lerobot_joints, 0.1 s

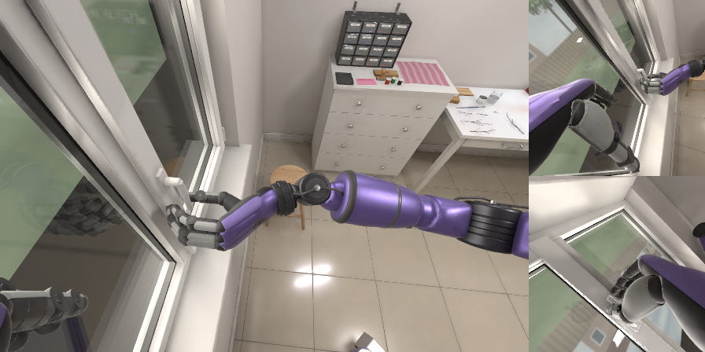R joints 55 1 -52 62 -77 26 22, 996 245 1291, 86 50 3, -50 86 -14, 29, tips 26 53 218, 37 108 219, 7 108 219, -22 109 213, -48 113 191. L joints 94 61 -57 114 76 -98 47, 696 441 1536, 0 0 -100, -100 0 0, 168, tips 26 18 216, 37 -182 218, 7 -183 219, -22 -184 213, -49 -181 180. Torso joints 717. Camera 609 293 1850, 47 -39 -79, -63 -77 0
{"right_j1.pos": 55.2, "right_j2.pos": 0.8, "right_j3.pos": -51.7, "right_j4.pos": 62.0, "right_j5.pos": -77.4, "right_j6.pos": 26.1, "right_j7.pos": 21.8, "right_grip.pos": 17, "right_thumb_x.pos": 25.9, "right_thumb_y.pos": 53.2, "right_thumb_z.pos": 218.2, "right_index_x.pos": 36.5, "right_index_y.pos": 108.0, "right_index_z.pos": 219.4, "right_middle_x.pos": 7.0, "right_middle_y.pos": 108.2, "right_middle_z.pos": 218.9, "right_ring_x.pos": -21.6, "right_ring_y.pos": 109.4, "right_ring_z.pos": 212.8, "right_little_x.pos": -48.4, "right_little_y.pos": 112.7, "right_little_z.pos": 191.4, "left_j1.pos": 93.8, "left_j2.pos": 61.5, "left_j3.pos": -57.1, "left_j4.pos": 114.0, "left_j5.pos": 76.5, "left_j6.pos": -98.3, "left_j7.pos": 46.9, "left_grip.pos": 100, "left_thumb_x.pos": 26.3, "left_thumb_y.pos": 18.5, "left_thumb_z.pos": 216.2, "left_index_x.pos": 36.9, "left_index_y.pos": -182.4, "left_index_z.pos": 218.3, "left_middle_x.pos": 7.0, "left_middle_y.pos": -183.0, "left_middle_z.pos": 219.2, "left_ring_x.pos": -21.9, "left_ring_y.pos": -184.0, "left_ring_z.pos": 212.7, "left_little_x.pos": -49.1, "left_little_y.pos": -180.7, "left_little_z.pos": 180.0, "t1.pos": 716.8}

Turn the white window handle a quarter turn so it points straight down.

{"right_j1.pos": 55.0, "right_j2.pos": 0.8, "right_j3.pos": -51.8, "right_j4.pos": 62.5, "right_j5.pos": -77.4, "right_j6.pos": 26.1, "right_j7.pos": 21.8, "right_grip.pos": 14, "right_thumb_x.pos": 26.4, "right_thumb_y.pos": 72.4, "right_thumb_z.pos": 208.0, "right_index_x.pos": 36.5, "right_index_y.pos": 124.3, "right_index_z.pos": 219.4, "right_middle_x.pos": 7.0, "right_middle_y.pos": 123.2, "right_middle_z.pos": 218.9, "right_ring_x.pos": -21.6, "right_ring_y.pos": 122.9, "right_ring_z.pos": 212.8, "right_little_x.pos": -47.9, "right_little_y.pos": 127.2, "right_little_z.pos": 191.4, "left_j1.pos": 93.8, "left_j2.pos": 61.6, "left_j3.pos": -57.1, "left_j4.pos": 114.1, "left_j5.pos": 76.6, "left_j6.pos": -98.3, "left_j7.pos": 46.9, "left_grip.pos": 100, "left_thumb_x.pos": 26.3, "left_thumb_y.pos": 18.5, "left_thumb_z.pos": 216.2, "left_index_x.pos": 36.9, "left_index_y.pos": -182.4, "left_index_z.pos": 218.3, "left_middle_x.pos": 7.0, "left_middle_y.pos": -182.9, "left_middle_z.pos": 219.3, "left_ring_x.pos": -21.9, "left_ring_y.pos": -184.0, "left_ring_z.pos": 212.7, "left_little_x.pos": -49.1, "left_little_y.pos": -180.7, "left_little_z.pos": 180.0, "t1.pos": 716.8}
